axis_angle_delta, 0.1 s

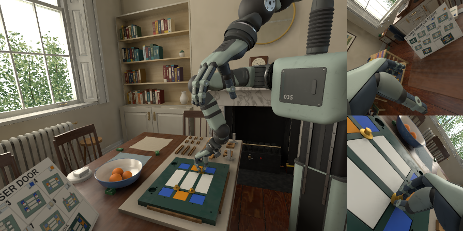R 331 -318 56, 2 2 -100, 65 -76 0, 6, tips 13 27 105, 21 45 105, 5 45 105, -8 37 47. L 553 74 483, 0 0 -100, -100 0 0, 81, tips 13 10 103, 18 -89 104, 3 -89 105, -11 -90 102. Base. Camera 802 386 539, -42 -88 -23, -90 44 -6

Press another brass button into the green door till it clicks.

right position: 0.0 0.0 0.3; rotation: 0.52 0.83 -0.17 0.4; gripper: 0.0; thumb: 0.1 1.7 -0.5; index: -0.2 -0.7 -0.3; middle: 0.0 -0.6 -0.3; ring: 0.0 0.0 0.0
left position: 0.3 -0.3 0.0; rotation: 0.99 -0.06 -0.09 0.1
base: 0.0 0.0 0.0
